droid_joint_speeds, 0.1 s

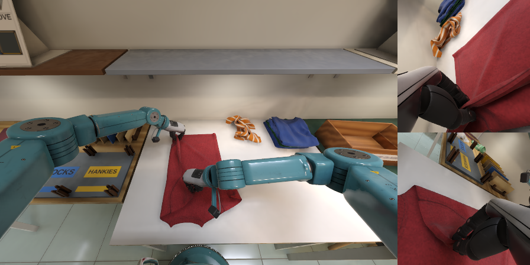R joints 70 28 -94 122 35 -59 43, 358 17 828, 0 0 -100, 51 86 0, 0, tips 15 41 124, 23 52 126, 5 40 122. L joints 86 24 -102 62 103 -35 -42, 626 110 814, 15 9 -98, -38 92 3, 0, tips 15 -37 125, 20 -51 126, 6 -49 126. Torso joints 283. Base. Head 0 46. Camera 159 0 1339, 70 0 -72, 0 -100 0

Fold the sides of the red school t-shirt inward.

[-0.10, 0.10, -0.04, -0.03, -0.10, 0.12, -0.05, 1.00, 0.000, 0.000, 0.000, 0.000, 0.000, 0.000, 0.000, 0.000, 0.000, 0.03, -0.10, -0.14, -0.03, -0.17, 0.03, 0.25, 1.00, 0.000, 0.000, 0.000, 0.000, 0.000, 0.000, 0.000, 0.000, 0.000, 0.000, 0.000, 0.000, 0.00, 0.00, 0.00]
